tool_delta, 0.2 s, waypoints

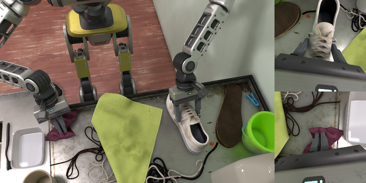R -243 837 264, 24 84 -49, -90 0 -44, 5. L 215 796 310, 18 82 -55, -95 0 -31, 69. Camera 1741, 3 89 45, 100 -4 0

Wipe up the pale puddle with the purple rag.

R499503502499499500502 L500500500500500498491
